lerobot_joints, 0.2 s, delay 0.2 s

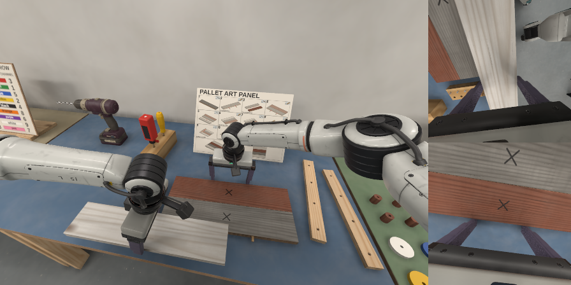R joints 87 7 -117 59 94 -61 63, 585 -65 17, 14 -2 -99, 14 99 0, 128. L joints 91 35 -108 122 -102 89 -11, 363 183 88, 6 25 -97, -99 16 -1, 95. Torso joints 376. Base. Head 0 40. Camera 156 0 575, 77 0 -64, 0 -100 0
{"right_j1.pos": 87.2, "right_j2.pos": 6.7, "right_j3.pos": -117.3, "right_j4.pos": 59.4, "right_j5.pos": 94.3, "right_j6.pos": -60.6, "right_j7.pos": 62.5, "right_grip.pos": 100, "left_j1.pos": 91.1, "left_j2.pos": 35.3, "left_j3.pos": -107.9, "left_j4.pos": 121.5, "left_j5.pos": -102.3, "left_j6.pos": 89.4, "left_j7.pos": -11.3, "left_grip.pos": 74, "t1.pos": 376.0, "forward.pos": 0.0, "left.pos": 0.0, "turn_left.pos": 0.0, "pan.pos": -0.1, "tilt.pos": 40.0}

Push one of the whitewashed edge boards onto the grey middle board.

{"right_j1.pos": 87.4, "right_j2.pos": 6.8, "right_j3.pos": -117.3, "right_j4.pos": 59.8, "right_j5.pos": 94.3, "right_j6.pos": -60.7, "right_j7.pos": 62.6, "right_grip.pos": 100, "left_j1.pos": 87.6, "left_j2.pos": 17.5, "left_j3.pos": -105.6, "left_j4.pos": 115.8, "left_j5.pos": -99.8, "left_j6.pos": 91.2, "left_j7.pos": 0.8, "left_grip.pos": 66, "t1.pos": 373.6, "forward.pos": 0.0, "left.pos": 0.0, "turn_left.pos": 0.0, "pan.pos": -0.1, "tilt.pos": 40.0}
